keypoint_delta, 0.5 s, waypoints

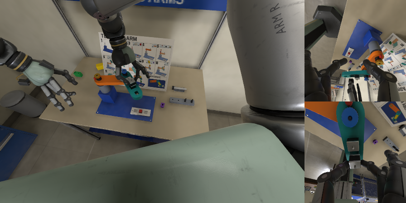R -97 382 340, 16 95 -26, 85 0 52, 22, tips 0 -21 144, 23 78 145, 0 19 146, -23 77 145. L -348 374 290, 40 91 9, -22 0 98, 39, tips 0 29 145, 23 -102 129, 0 -28 147, -23 -100 132. Base. Camera 1482, 0 86 50, 100 0 0

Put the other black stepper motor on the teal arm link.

R500501501511499508487499493t500515495i500500500m500476490r500500500 L500500499500500496498500505t500500500i500501501m500499499r500497497 B500500500
